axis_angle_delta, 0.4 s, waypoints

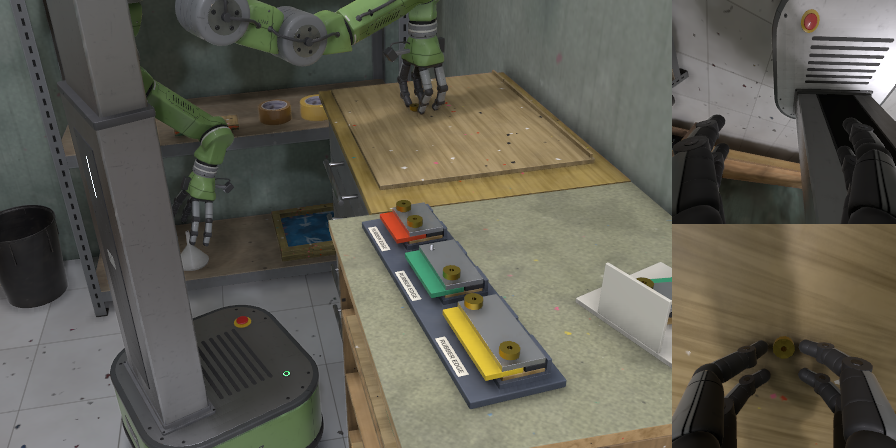R 510 -189 893, 0 0 -100, 6 100 0, 34, tips 19 -25 146, 18 25 147, -18 25 147, -18 -24 147. L 59 189 552, -42 0 -91, 0 -100 0, 126, tips 18 74 147, 18 -74 147, -18 -74 147, -18 74 147. Base. Camera -415 -1376 1465, 43 75 -50, 85 -53 -5

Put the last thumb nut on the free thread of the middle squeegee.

right position: 0.0 0.0 -0.1; rotation: 0.19 0.98 0.01 0.1; gripper: 0.5; thumb: 0.0 0.9 0.0; index: 0.0 -1.0 0.0; middle: 0.0 -1.0 0.0; ring: 0.0 1.0 0.0
left position: 0.0 0.0 0.0; rotation: -0.19 -0.98 -0.01 0.8
base: 0.0 0.0 0.0
